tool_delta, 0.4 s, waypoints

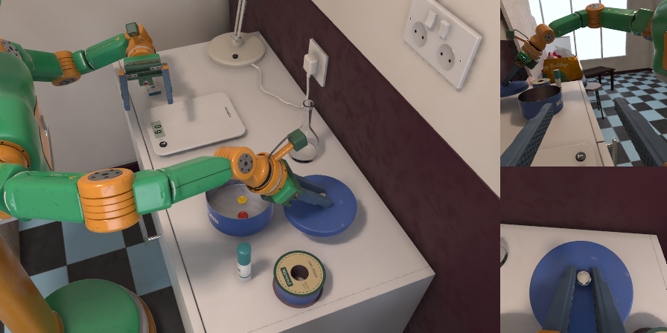R 133 684 561, 69 67 26, 34 1 -94, 19. L -221 644 793, 24 7 -97, -97 0 -24, 80. Camera 771, 0 73 68, 100 0 0

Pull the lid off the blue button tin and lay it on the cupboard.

R476506532499500499481 L500500501500500500500
